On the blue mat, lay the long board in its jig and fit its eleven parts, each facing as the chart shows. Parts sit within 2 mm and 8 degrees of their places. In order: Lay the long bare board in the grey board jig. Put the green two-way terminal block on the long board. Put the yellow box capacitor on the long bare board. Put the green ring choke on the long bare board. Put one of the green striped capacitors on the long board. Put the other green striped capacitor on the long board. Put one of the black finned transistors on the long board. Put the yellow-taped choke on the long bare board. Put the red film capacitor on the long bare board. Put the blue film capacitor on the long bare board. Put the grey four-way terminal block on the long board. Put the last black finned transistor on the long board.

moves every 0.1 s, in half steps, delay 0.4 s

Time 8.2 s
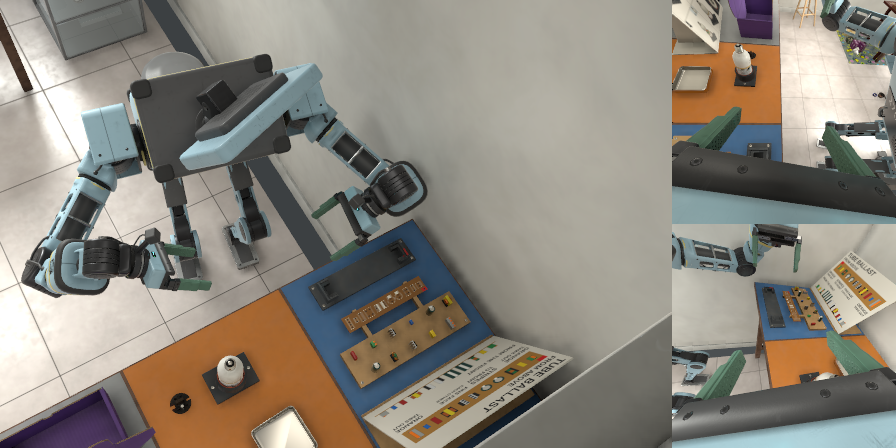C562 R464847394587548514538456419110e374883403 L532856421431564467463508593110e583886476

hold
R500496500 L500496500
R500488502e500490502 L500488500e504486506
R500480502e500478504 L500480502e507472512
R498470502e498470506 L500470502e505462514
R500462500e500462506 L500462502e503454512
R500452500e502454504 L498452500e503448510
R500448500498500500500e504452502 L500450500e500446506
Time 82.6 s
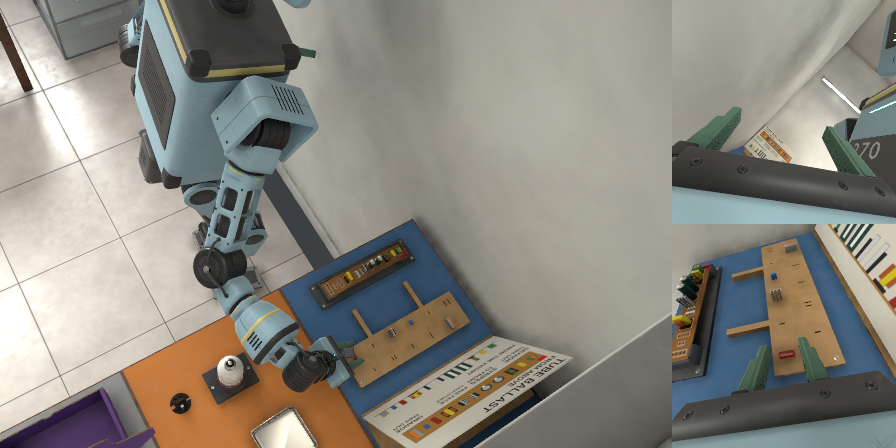C562 R559907368566564539552498415038e473865405 L515859563570451448429446455110e402879575

R500506500
R500502500
hold
R500500500500500500467
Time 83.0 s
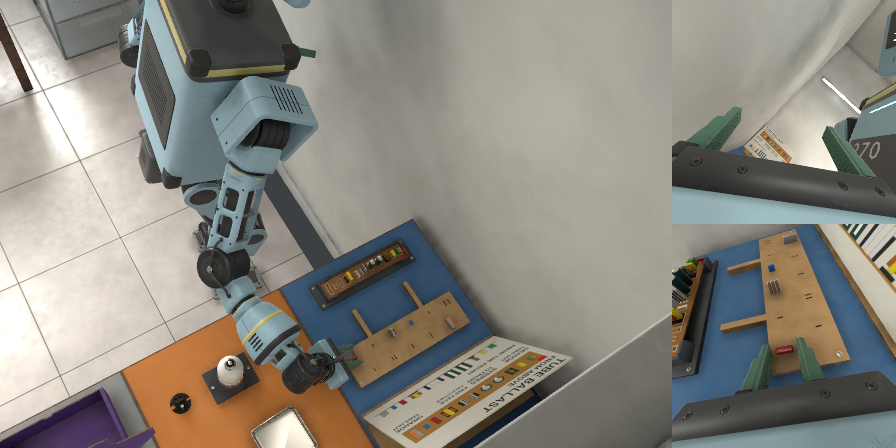C562 R559912368565565540552499415032e475867406 L515859563570451448429446456110e402879575

hold
hold
hold
R500496500
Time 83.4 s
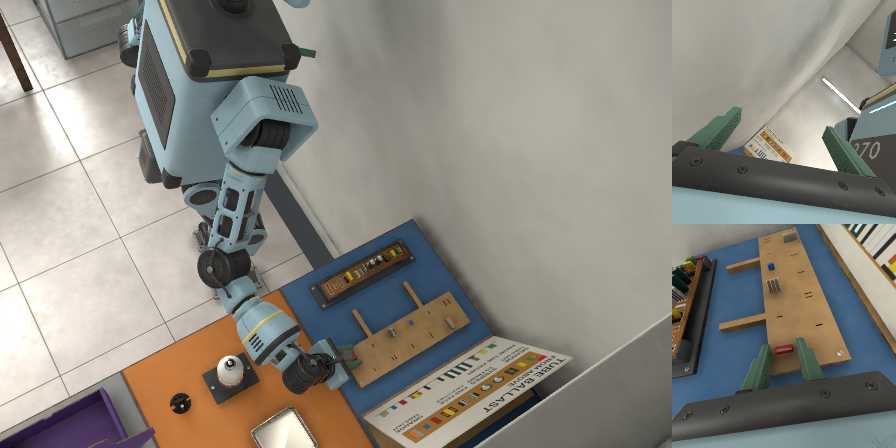C562 R559912368565565539552499415025e475867406 L515859563570451448429446456110e402879575

R500480502
R497466512
R491470547
R485480583
R482488603e442526560
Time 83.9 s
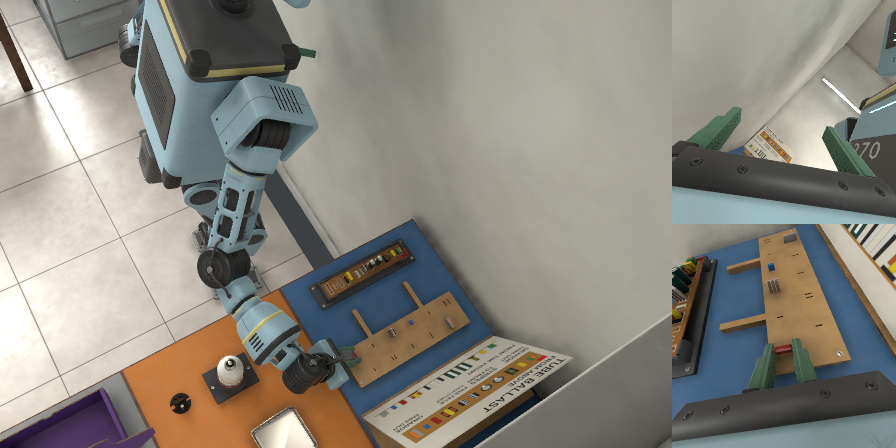C562 R559911368565565539552499415022e475867406 L515859563570451448429446455110e402879575

R481492607e446526566
R483492607e448520565
R483492605e450514563
R482492603e454510563
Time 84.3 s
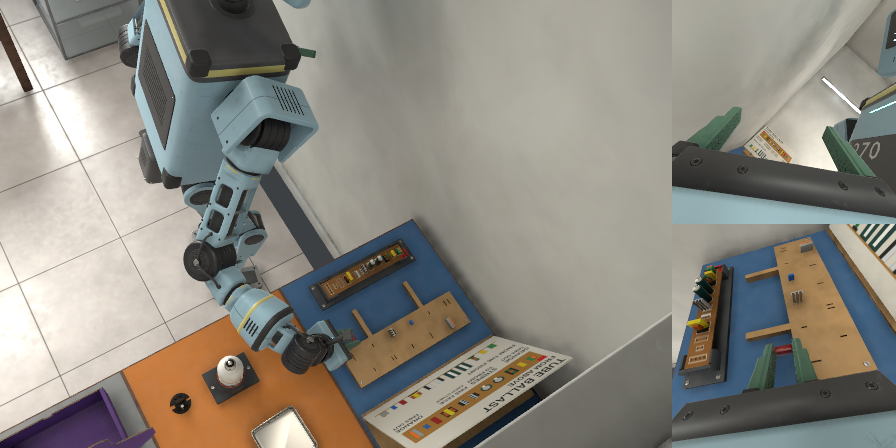C562 R557906380565565539552499415022e467868411 L515859563570451448429446455110e402879575

R482496597e460508561
R488510569
R492522537
R497516514
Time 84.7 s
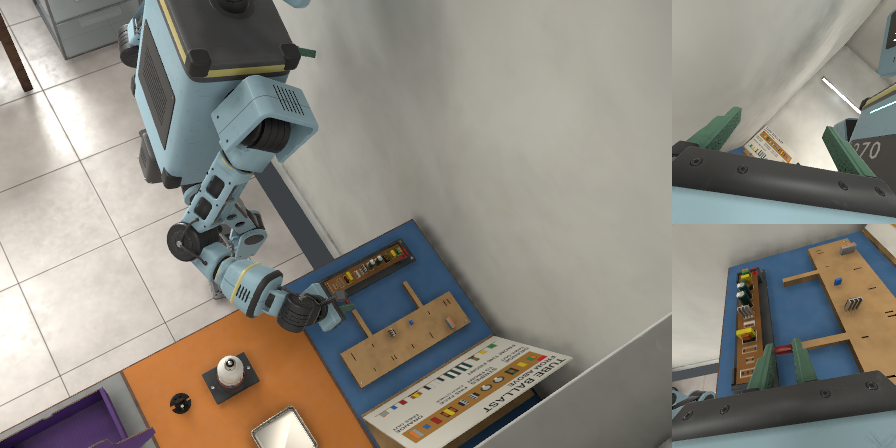C562 R553904403565565539552499415022e455872425 L515859563570451448429446455110e402879575

hold
R500502500
hold
hold
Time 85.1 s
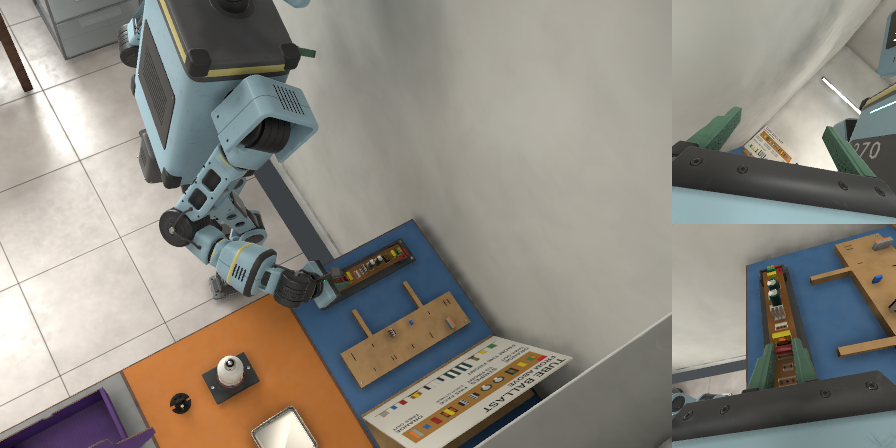C562 R551906416565565539552499415022e450874435 L515859563570451448429446456110e402879575

hold
R500502498500500498500
R500504498
R500506500
R500506500
R500506500
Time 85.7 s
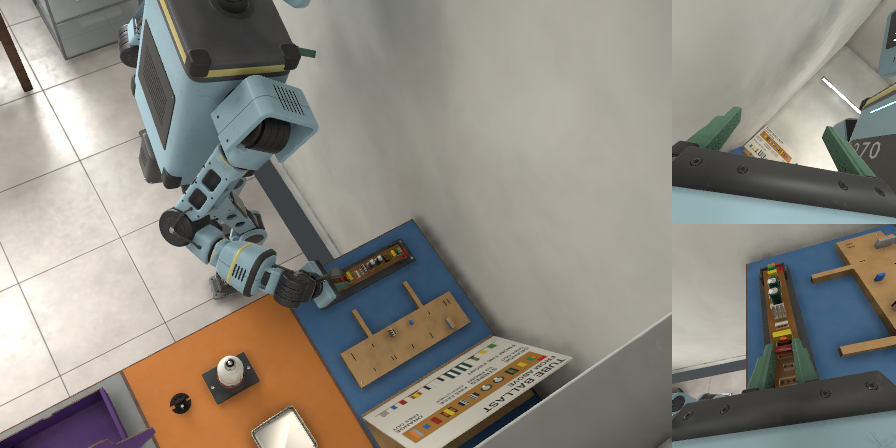C562 R551907416565565539552499415022e449874436 L515859563570451448429446455110e402879575

R500504500
hold
hold
R500504500
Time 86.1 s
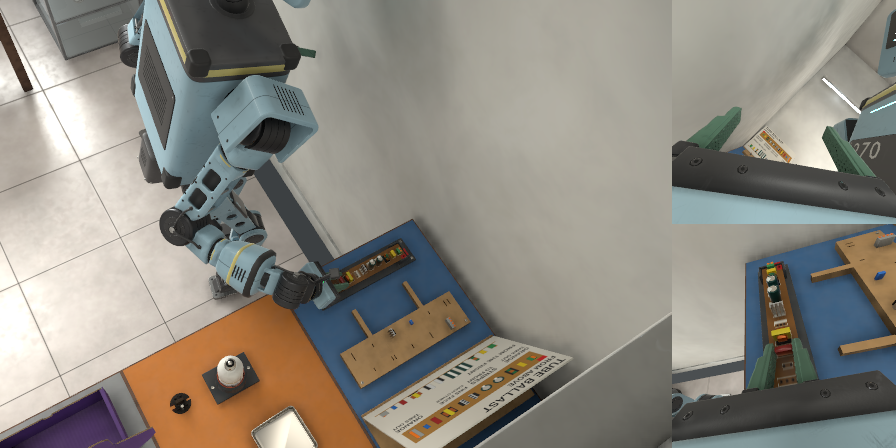C562 R551908416566564539552498415022e449874436 L515859563570451448429446455110e402879575

R500506500
R500506500
R500502500500500500510
hold
hold
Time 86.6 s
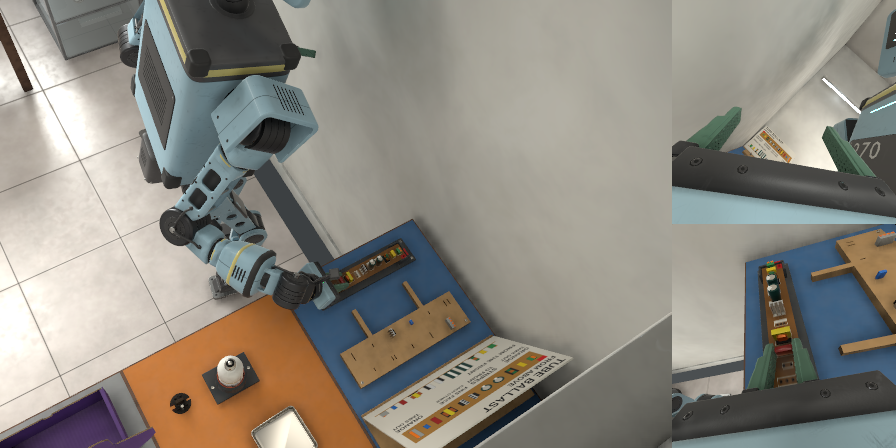C562 R551909416566564539552498415022e450874437 L515859563570451448429446456110e402879575

hold
hold
hold
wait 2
R500498500
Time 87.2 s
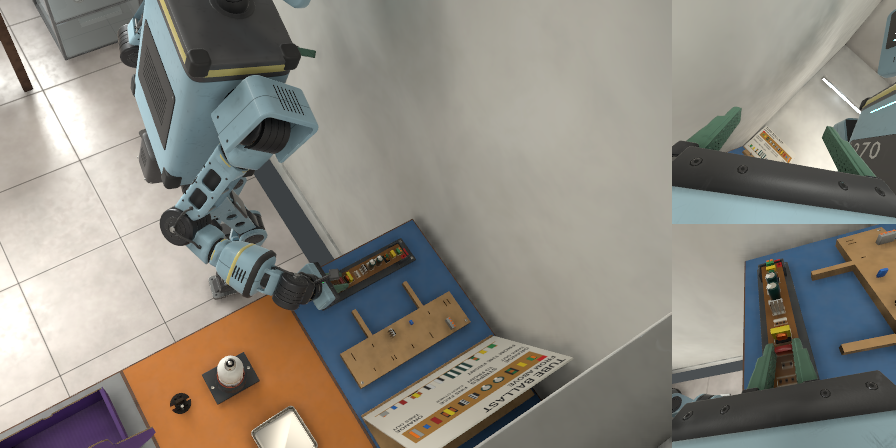C562 R551909416566564539552498415022e450875437 L515859563570451448429446456110e402879575

R500484500
R504468498
R525460486
R550462473
R572480461
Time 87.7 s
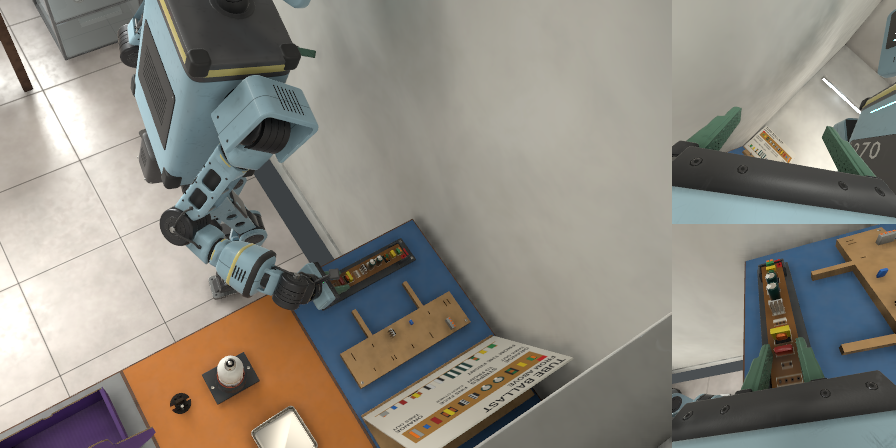C562 R551909416566564539552499415032e450875437 L515859563570451448429446455110e402879575

R581502457500500500495e579514451
R585512457
R587514456
R587512454
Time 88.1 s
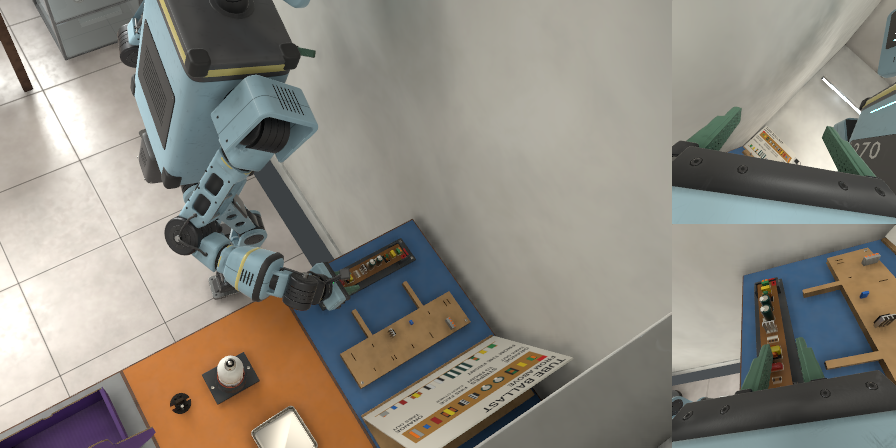C562 R558901412566564539552498415032e453874430 L515859563570451448429446456110e402879575

R585512455
R581512455
R576512459e583490477
R558512470
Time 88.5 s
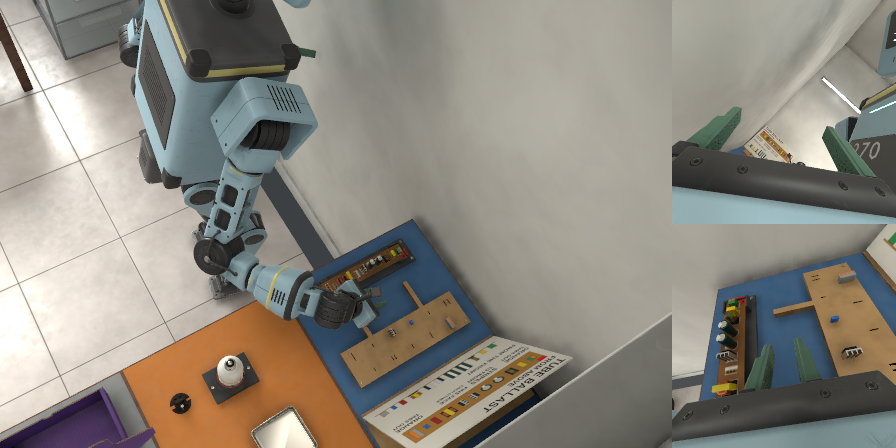C562 R577903402566564540553499415027e471876419 L515859563570451448429446455110e402879575

R535514482
R515510491
hold
hold
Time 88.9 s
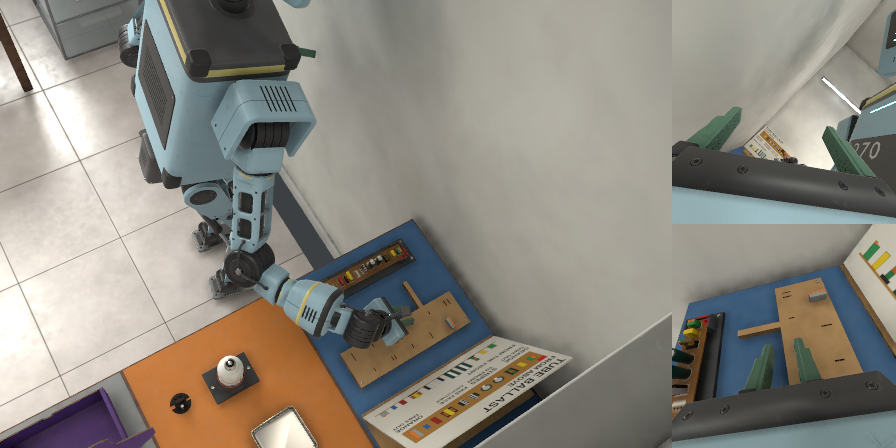C562 R594906393566564540553499415027e490874412 L515859563570451448429446455110e402879575

hold
R500510500
R500518500500500502500
R500520500
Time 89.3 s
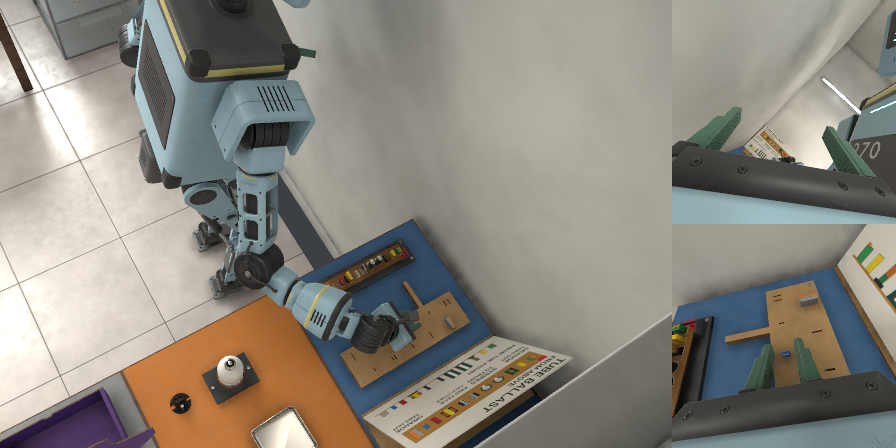C562 R597907391566564540553498415027e495873410 L515859563570451448429446456110e402879575

R500516500500500500494
R500512500
R500506500
hold
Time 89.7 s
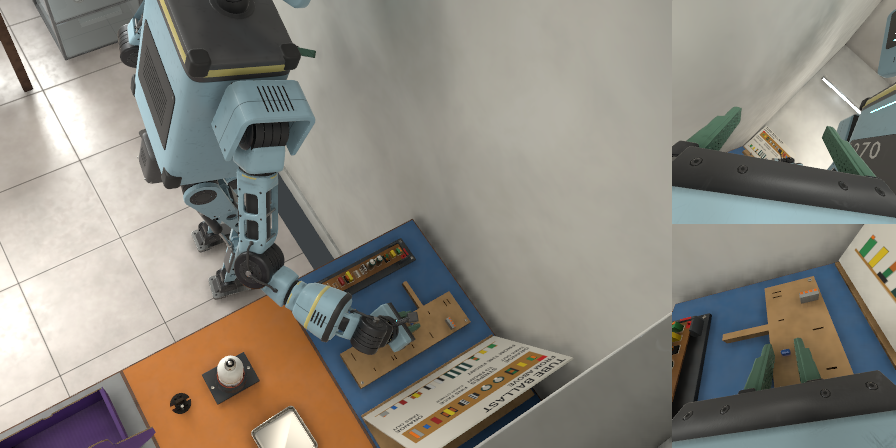C562 R597910391565565540553499415027e496873411 L515859563570451448429446455110e402879575

hold
R500500500500500500478
hold
hold
hold
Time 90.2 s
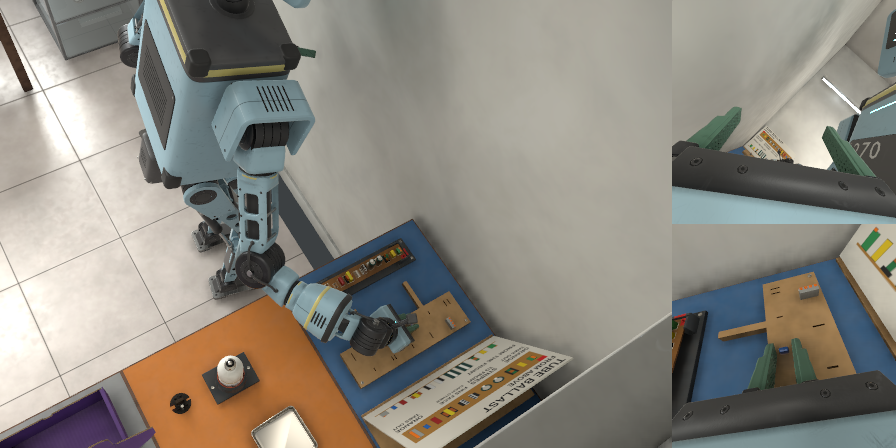C562 R597912391565564540553499415021e496873411 L515859563570451448429446455110e402879575

R498490500
R494472502
R473464512
R440470528e435512516
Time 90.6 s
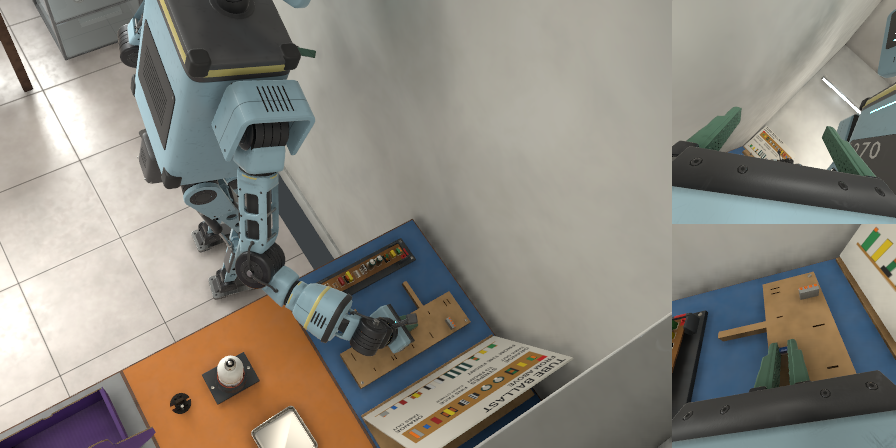C562 R597912391565564540553499415011e496873411 L515859563570451448429446455110e402879575

R414478537e412516530
R402482542e404512536
R401484544
R403486544
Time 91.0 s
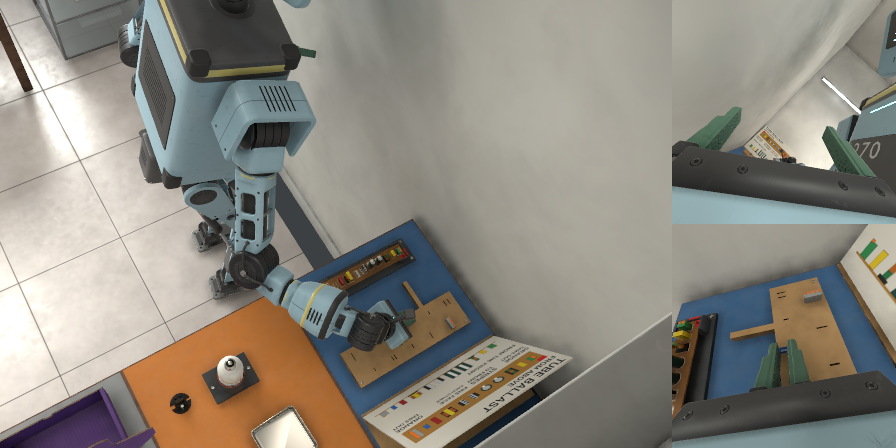C562 R593906393565565539552499415011e492873411 L515859563570451448429446455110e402879575

R403486544
R403486544
R410494540
R424508535e437490554
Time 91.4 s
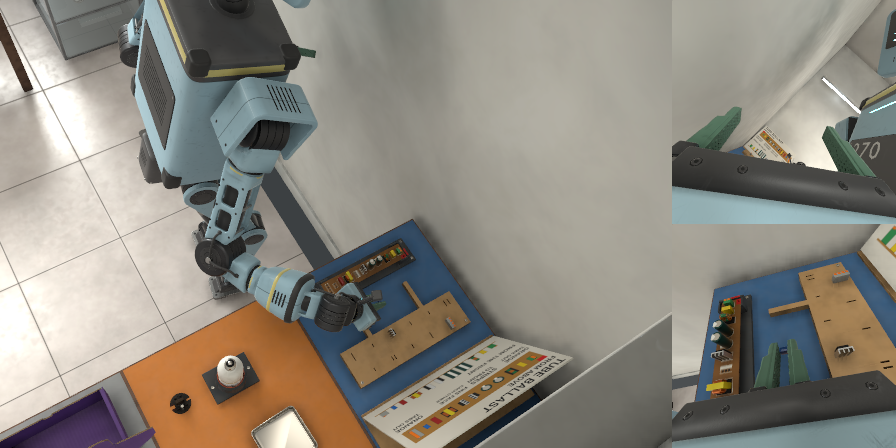C562 R572903402566565539552498415011e472876418 L515859563570451448429446455110e402879575

R447524523e461498549
R475534512
R492532504
hold
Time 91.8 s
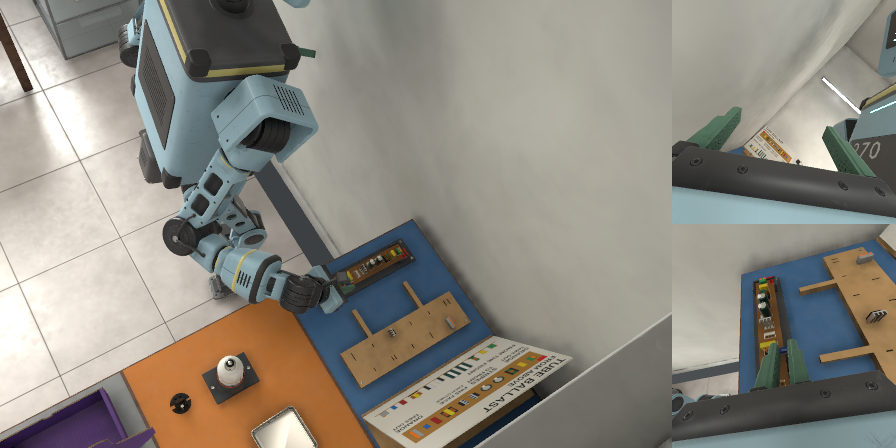C562 R552901411566565539552498415011e452873429 L515859563570451448429446456110e402879575

hold
R500500500
hold
hold
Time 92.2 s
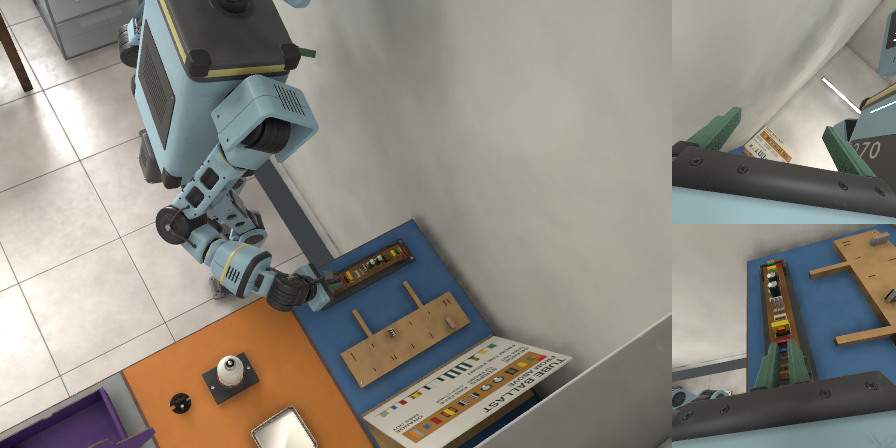C562 R547907414565564540553499415011e447873436 L515859563570451448429446455110e402879575

hold
R500502502
R500504502
R500506500
R500508500
R500506500
hold
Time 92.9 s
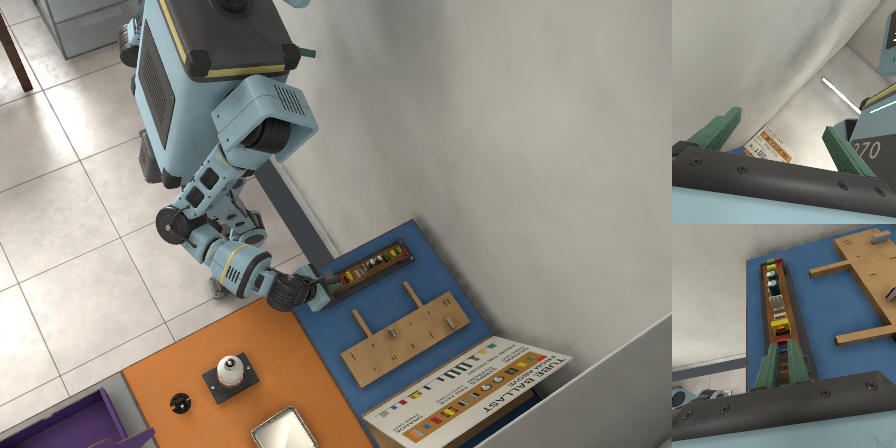C562 R547907414565565540553499415011e448873436 L515859563570451448429446455110e402879575

hold
R500504500
R500506500
hold
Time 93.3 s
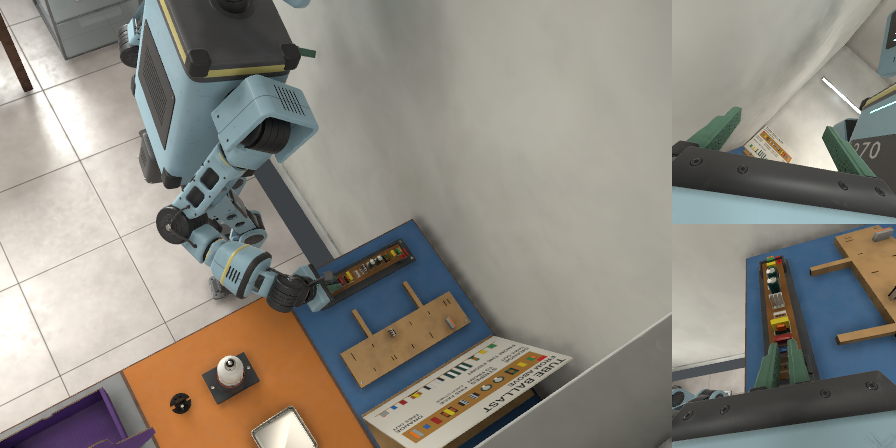C562 R547908414565565540553499415011e448873437 L515859563570451448429446455110e402879575

R500502500500502500510
hold
hold
hold
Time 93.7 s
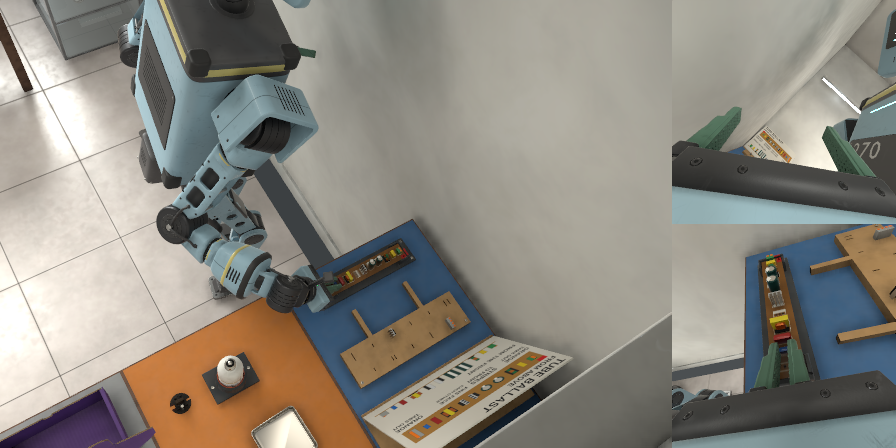C562 R547909414565565540553499415011e448873437 L515859563570451448429446455110e402879575

R500498500
R502482500498500502500
R508464498496498504524
R533458490495498508500
R561466482491500517500
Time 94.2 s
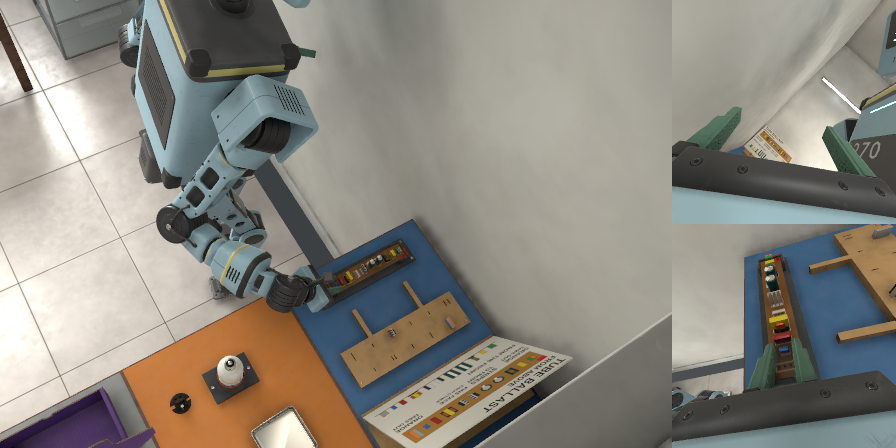C562 R547909414566565539552499415021e448874437 L515859563570451448429446455110e402879575

R585486477485500523500e583504419
R596502472484500525500e605502417
R598510472484500527500e615494423
R596512472482500527500e622484430
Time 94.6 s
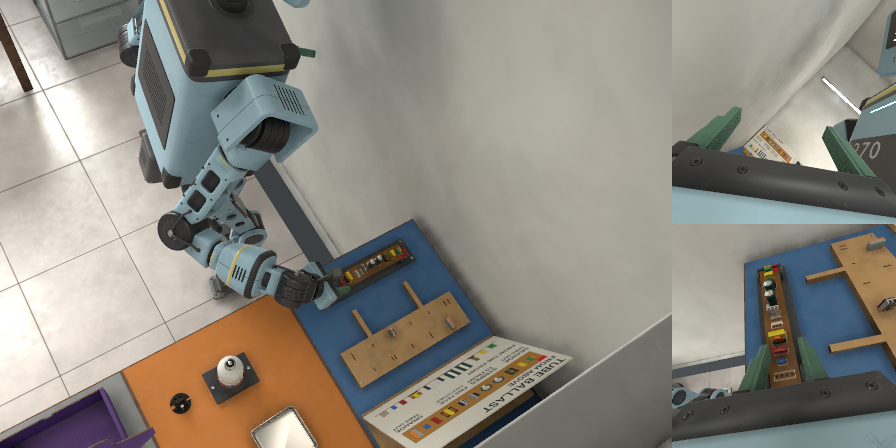C562 R552902413562569537553499415044e449872432 L515859563570451448429446456110e402879575

R598512472482500527500
R596512472482500527500
R596510472482500527500
R596508472482500527500
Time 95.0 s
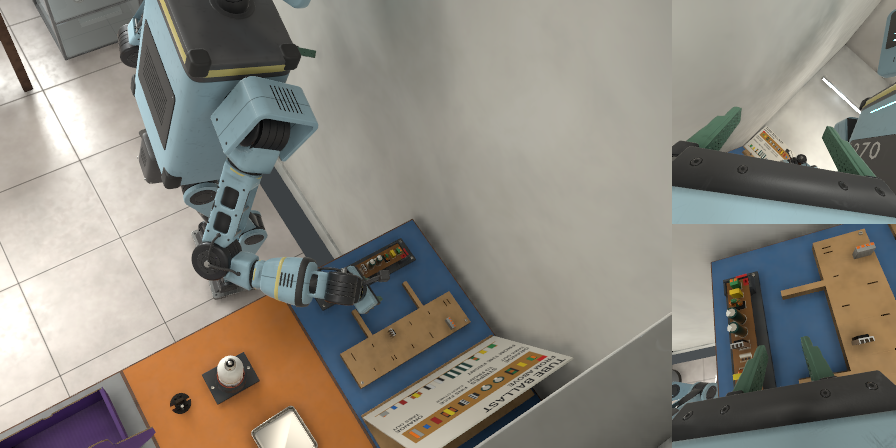C562 R572903407547584529553499415045e470872414 L515859563570451448429446455110e402879575

R590506472484500525500e629452488
R583506475485502523500e623456506
R573506479487500519500
R561502484489500515500
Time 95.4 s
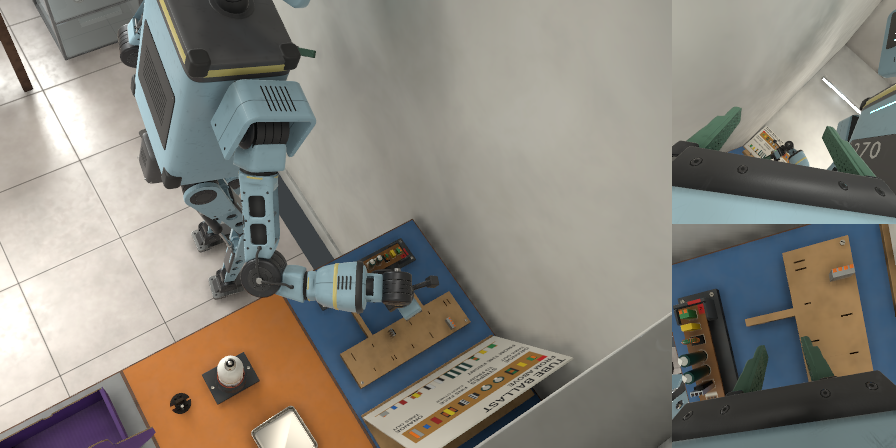C562 R594905400528595517553499415045e499865402 L515859563570451448429446455110e402879575

R551506487489500513500e580462523
R549506489491498513500e580464531
R545506487493500510500
R538510492493500508500
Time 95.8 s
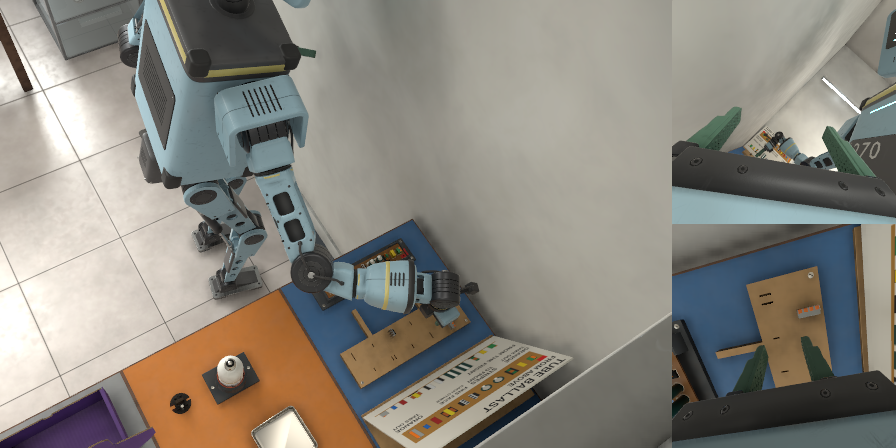C562 R611906394511599507553500415045e526854402 L515859563570451448429446455110e402879575

R524506497
R508504501498498502500
hold
hold
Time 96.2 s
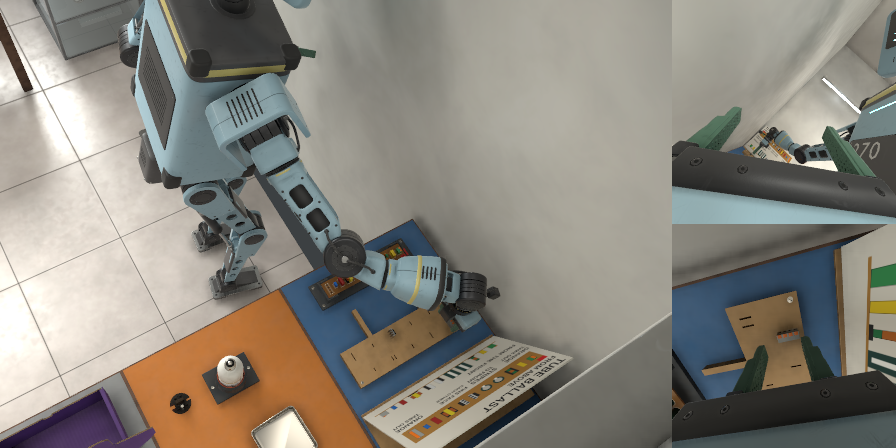C562 R620908391502600500552499415045e543847409 L515859563570451448429446456110e402879575

R500508500
R500514500
R500518500
R500516500
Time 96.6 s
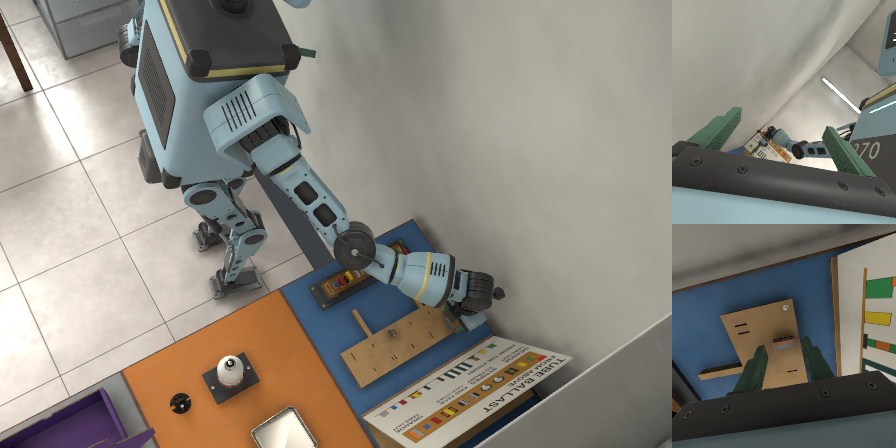C562 R622908391500600499553499415045e549845413 L515859563570451448429446455110e402879575

R500512500
R500508502502500500494
hold
R500502500
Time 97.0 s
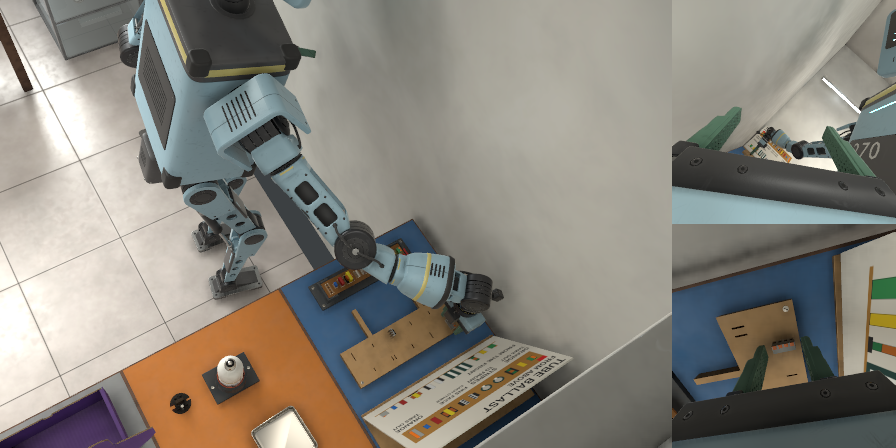C562 R622911391500600499553499415045e549845414 L515859563570451448429446455110e402879575

hold
R500500500500500500460
hold
hold
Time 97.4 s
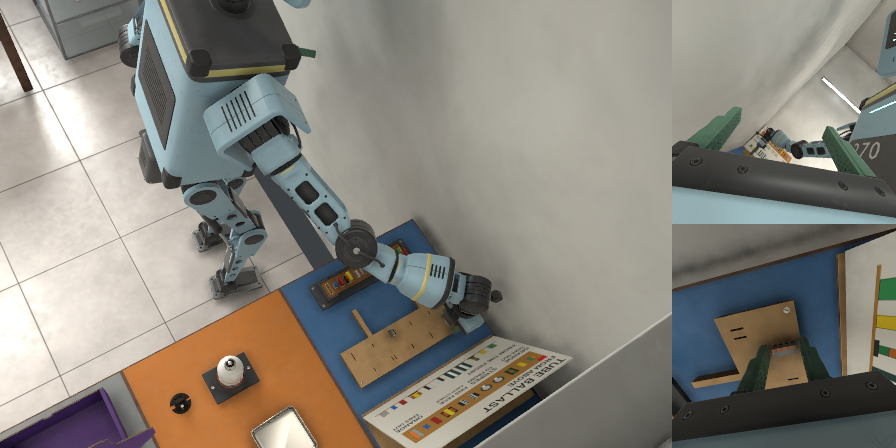C562 R622913391500600500553500415039e550846415 L515859563570451448429446455110e402879575

hold
R500498500498502500500
R498484500498506500500
R492470500500512500500
R472470506502532500500
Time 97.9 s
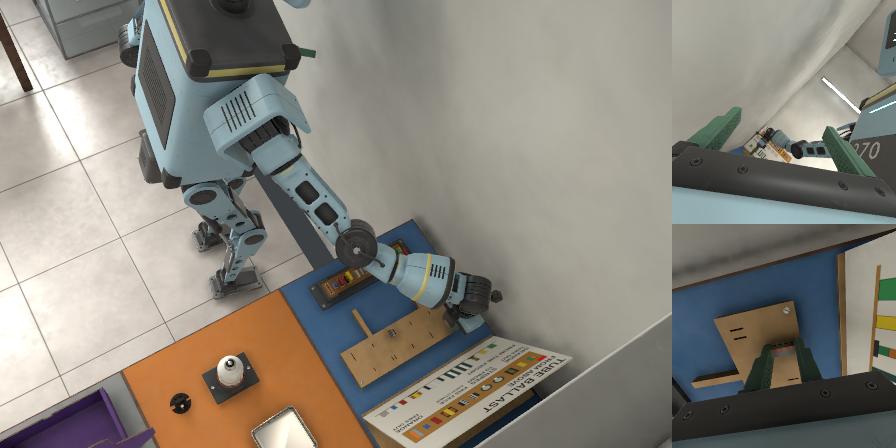C562 R622913391500600500553500415029e550846415 L515859563570451448429446455110e402879575

R449482511502552500500e433526456
R433490516500570500500e421532457
R423494519500584500500e418534463
R417496519502590502500e416538473
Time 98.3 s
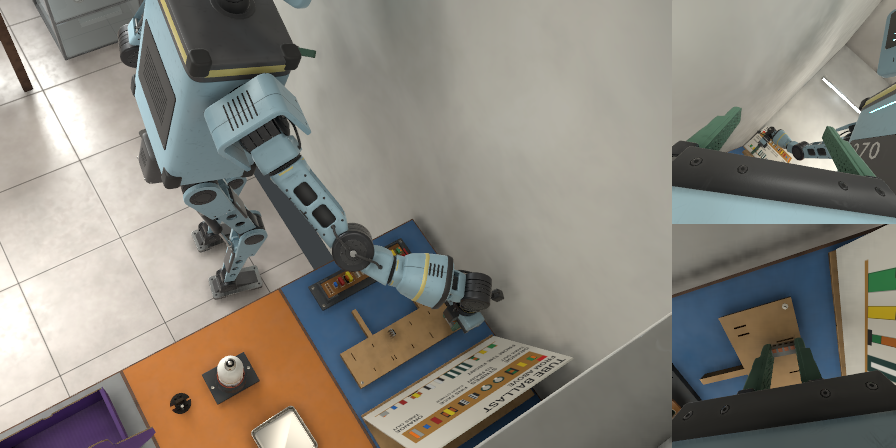C562 R621909391500600499546499411029e548846412 L515859563570451448429446456110e402879575

R417496519502592502500e421544489
R417496519500594502500e424550503
R417494521500594502500e427552515
R417498521502594502500e424538509
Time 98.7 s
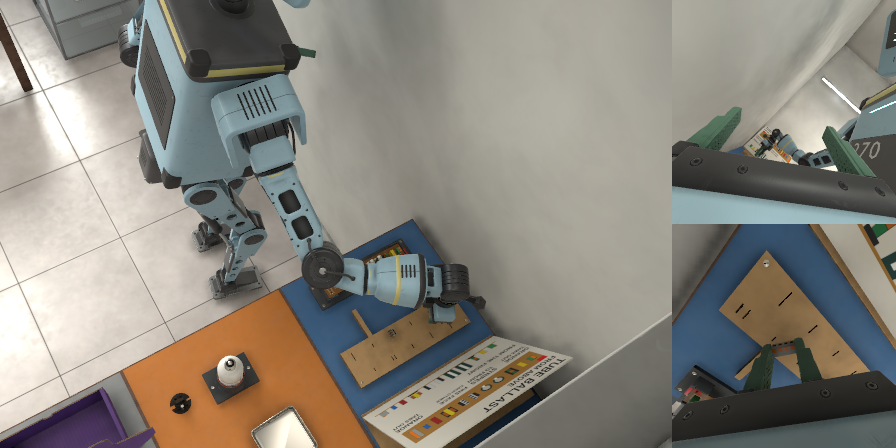C562 R606906395501600499493499400029e531852403 L515859563570451448429446456110e402879575

R417496519502594500500e421512491
R417496519500594502500e420490473
R417498519500594502500e420474465
R417498521502592502500e422466467
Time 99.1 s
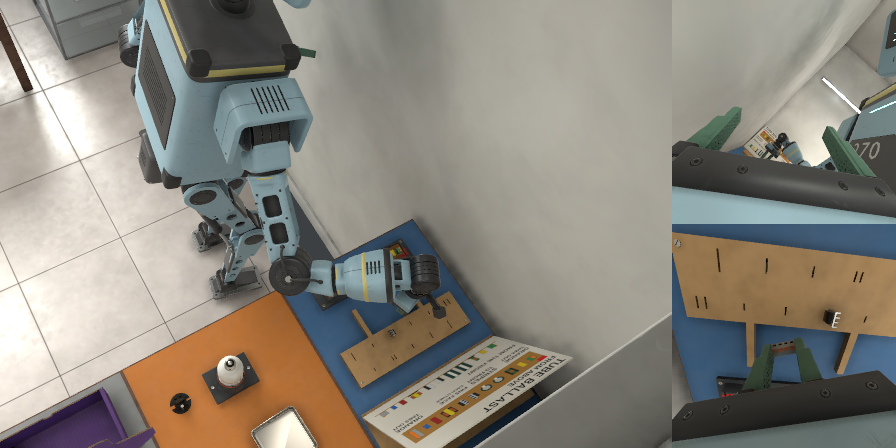C562 R588905400501600499430500428029e514862403 L515859563570451448429446455110e402879575

R417494521502594500500e420466475
R417496521502594500500e419474487
R417496521502594500500e424490505
R423496519502588502500e426516527
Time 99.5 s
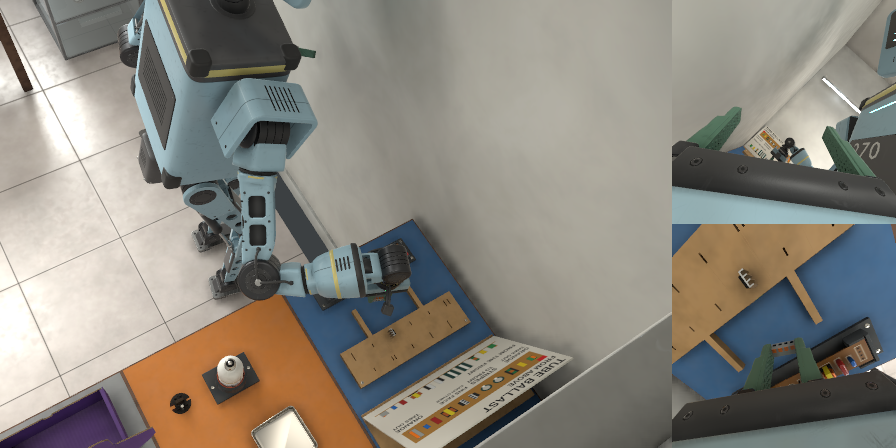C562 R571904404501600498400500491029e496862399 L515859563570451448429446456110e402879575

R429498518502582502500e435530542
R445506515500564502500e444530542
R466520508500538500500
R486520503500518500500
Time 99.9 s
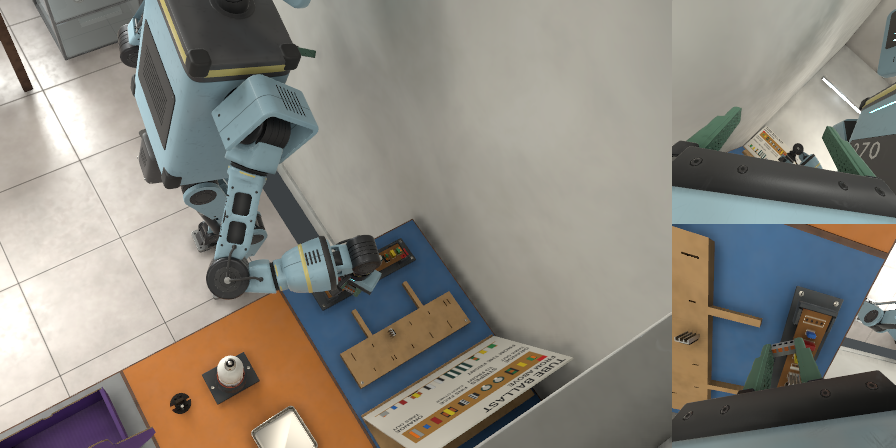C562 R553903409501600499418501557029e479856396 L515859563570451448429446456110e402879575

R496510500
hold
hold
hold
